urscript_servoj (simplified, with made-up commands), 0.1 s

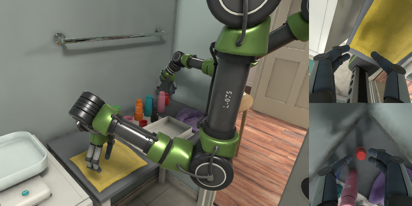R joints 2 43 45 29 -60 107, 782 -222 87, 18 -17 -97, -54 -84 5, 37, tips 0 -27 146, 12 27 146, -12 26 147. L joints 38 -7 117 41 -107 97, 385 376 93, 3 5 -100, 54 -84 -3, 49, tips 0 34 145, 12 -33 146, -12 -33 146. Torso joints 609. Base. Camera -176 597 581, 72 -55 -41, -59 -81 5
right: servoj([0.0365, 0.7439, 0.7848, 0.5132, -1.0452, 1.8618])
right: rq_move(180)
right: set_thumb([0.000, -0.027, 0.146])
right: set_index([0.012, 0.027, 0.146])
right: set_middle([-0.012, 0.026, 0.147])
left: servoj([0.6697, -0.1162, 2.0463, 0.7114, -1.8655, 1.6932])
left: rq_move(155)
left: set_thumb([0.000, 0.034, 0.145])
left: set_index([0.012, -0.033, 0.146])
left: set_middle([-0.012, -0.033, 0.146])
set_torso([0.609])
set_base([0.000, 0.000, 0.0000])

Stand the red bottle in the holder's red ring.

right: servoj([0.0362, 0.7451, 0.7567, 0.5218, -1.0199, 1.8448])
right: rq_move(197)
right: set_thumb([0.000, -0.022, 0.146])
right: set_index([0.012, 0.023, 0.146])
right: set_middle([-0.012, 0.021, 0.147])
left: set_thumb([0.000, 0.033, 0.146])
set_base([0.000, 0.000, 0.0002])
